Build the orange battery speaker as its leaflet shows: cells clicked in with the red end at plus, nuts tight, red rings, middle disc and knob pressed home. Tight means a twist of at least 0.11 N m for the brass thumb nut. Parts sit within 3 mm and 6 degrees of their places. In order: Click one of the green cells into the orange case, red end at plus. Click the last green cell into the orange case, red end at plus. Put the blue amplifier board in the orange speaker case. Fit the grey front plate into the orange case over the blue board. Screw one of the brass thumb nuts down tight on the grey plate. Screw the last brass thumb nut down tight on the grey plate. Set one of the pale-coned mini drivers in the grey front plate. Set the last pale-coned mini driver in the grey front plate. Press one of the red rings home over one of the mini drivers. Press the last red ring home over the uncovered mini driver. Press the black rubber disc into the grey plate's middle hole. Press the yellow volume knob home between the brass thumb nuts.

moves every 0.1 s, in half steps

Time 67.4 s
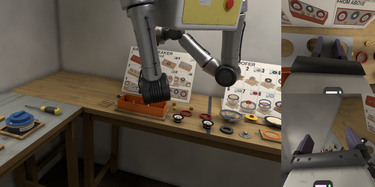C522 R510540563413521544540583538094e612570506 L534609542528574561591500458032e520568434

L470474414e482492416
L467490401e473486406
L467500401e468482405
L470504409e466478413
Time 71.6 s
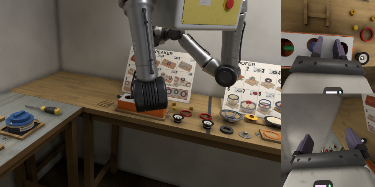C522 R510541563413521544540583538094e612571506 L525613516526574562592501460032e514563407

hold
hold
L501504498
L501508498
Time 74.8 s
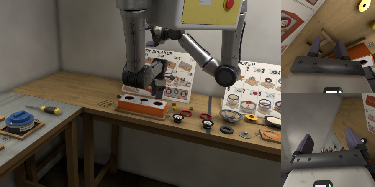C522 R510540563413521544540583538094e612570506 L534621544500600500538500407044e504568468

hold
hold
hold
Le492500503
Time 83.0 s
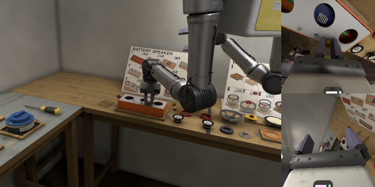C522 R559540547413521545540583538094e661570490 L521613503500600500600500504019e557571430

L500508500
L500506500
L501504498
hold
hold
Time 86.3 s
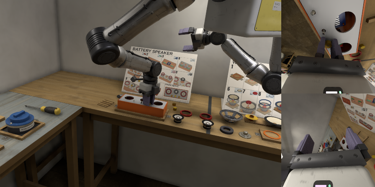C522 R559541547413521545540583538094e661571490 L520615503500600500581500559019e473536445

L503502500500614500500
L503502500500612500500
L503502500500598500500
L503502500500578500500
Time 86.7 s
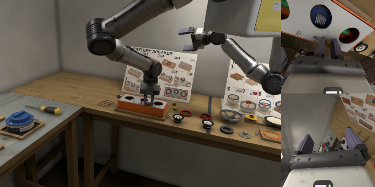C522 R559540547413521545540583538094e661571490 L521615503500600500599500486019e470530452

L501502498500546500500
hold
hold
hold
L500500500500500500500
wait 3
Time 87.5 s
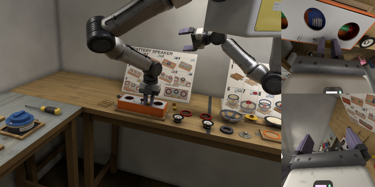C522 R559540547413521545540583538094e661571490 L521615503500600500596500472019e469528454

L500500500500500500510
L500500500500500500507
hold
hold
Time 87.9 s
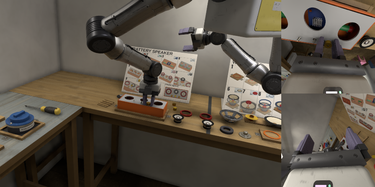C522 R559540547413521545540583538094e661571490 L521615503500600500596500472026e469528454

L500500500500486500500
L500500500501456498500
L500500500501426498500
L498502499500402500500
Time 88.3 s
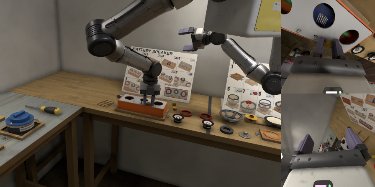C522 R559540547413521545540583538094e661571490 L521615503501600500599499512026e470531450

L497500500500390500500
L498500499500384500500
L498500499500384500500
L500500500500386500500
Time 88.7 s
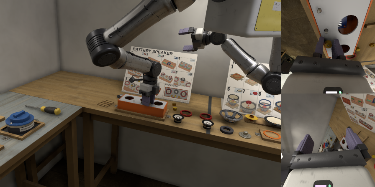C522 R559540547413521545540583538094e661571490 L520615502501600500556500583026e473537443

L500500500500386500500
L500500500500384500500
L500500497500384500500
L500500497499384502500
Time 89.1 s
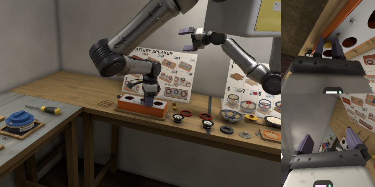C522 R559540547413521545540583538094e661571490 L520614502500600500472500596026e478544436

L501500498500386500500
L503502500500386500500
L501502498500384500500
L501500498500384500500
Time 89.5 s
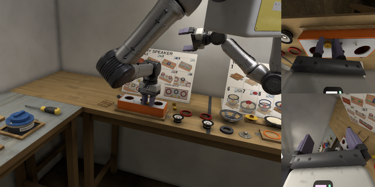C522 R559540547413521545540583538094e661571490 L520615502500600500409500541026e486552430

L503498500500386500500
L503500500500386500500
L502500501500384500500
L502500501500384500500e554532480
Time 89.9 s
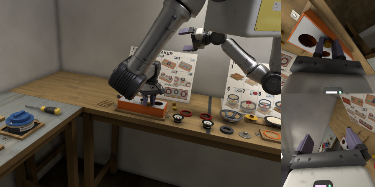C522 R559540547413521545540583538094e661571490 L521614502500600500410500457026e496559424

L502500501500386500500
L502500501500386500500
L502500501500384500500
L502500501499384502500
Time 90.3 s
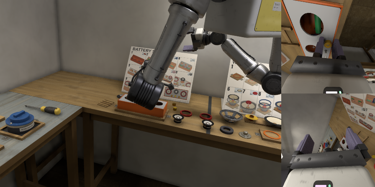C522 R559540547413521545540583538094e661571490 L521614502501600500463501407026e511566421

L502500501499386502500e581524498
L502500501500386500500
L499500502500386500500
L499500502500386500500e592516512
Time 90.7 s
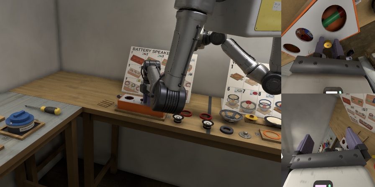C522 R559540547413521545540583538094e661571490 L521614502501600500556499417026e530571421

L500500503500392503500
L500500503499406502500e574504518
L502500501500432500500
L499500502502466501500
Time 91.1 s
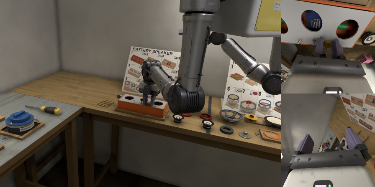C522 R559540547413521545540583538094e661571490 L521614503501600500593499462026e546572425

hold
hold
L500498500
L500498500500502500487
L500500500
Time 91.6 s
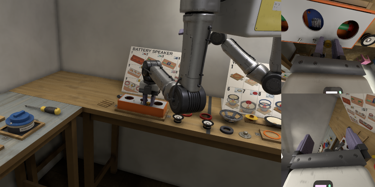C522 R559540547413521545540583538094e661571490 L521614502500600500594500466026e547572425

hold
hold
hold
hold
hold
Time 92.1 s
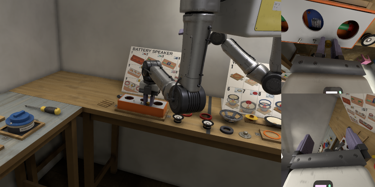C522 R559540547413521545540583538094e661571490 L521614503500600500594500465020e547572425

hold
L500500500500512500500
L500500500500542500493
L500500500500574500504
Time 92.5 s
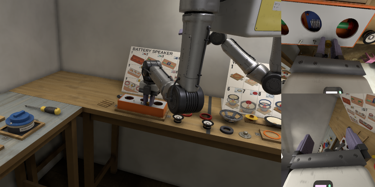C522 R559540547413521545540583538094e661571490 L521614503500600500588500453019e544572424

L501500498500598500500e416494481
L501500498500610500500
L501500498500614500500
L501500498500614500500e405480495
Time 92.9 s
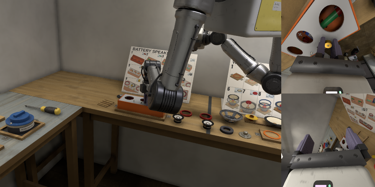C522 R559540547413521545540583538094e661571490 L521614502500600500529500404020e525570421

L500500500500616500500
L498500499500616500500
L498500499500616500500
L498500499500614500500
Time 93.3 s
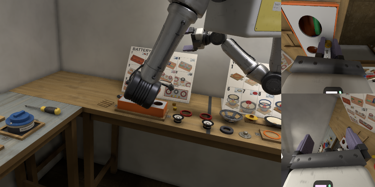C522 R559540547413521545540583538094e661571490 L521614502500600500445500416020e507564422

L498500499500614500500
L498500499500614500500
L498500499500616500500
L497500500500616500500
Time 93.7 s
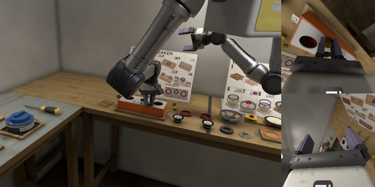C522 R559540547413521545540583538094e661571490 L521614502500600500401500487020e493557426

L497500500500614500500
L497500500500614500500
L497500500500616500500
L497500500500616500500e460462532
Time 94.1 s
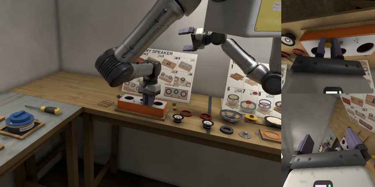C522 R559540547413521545540583538094e661571490 L520614502501600500426501567020e484550431

L499500502502616501500
L499500502502616501500
L499500502500614500500
L499500502500616500500
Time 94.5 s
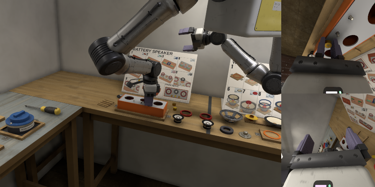C522 R559540547413521545540583538094e661571490 L520614502500600500492500600020e477542438

L499500502502616501500
L500500503502616501500
L500500503502616501500
L502500501500616500500
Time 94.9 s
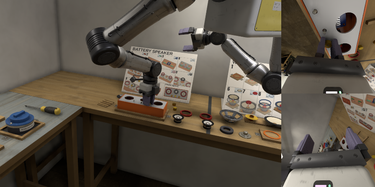C522 R559540547413521545540583538094e661571490 L520615502500600500578500563020e472536445

L502500501500616500500
L502500501500608500500
L502500501502594501500
L500500500502570501500
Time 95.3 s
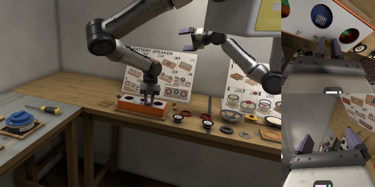C522 R559540547413521545540583538094e661571490 L521615503500600500599500488020e470529452

L500500500500536500500
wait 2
L500500500500498500510
L500500500500498500507
hold
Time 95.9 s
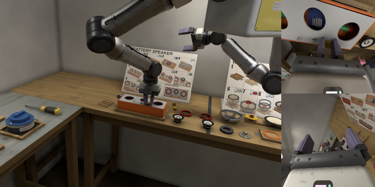C522 R559540547413521545540583538094e661571490 L521615503500600500596500473020e469528453

hold
hold
hold
L502500504500498500500
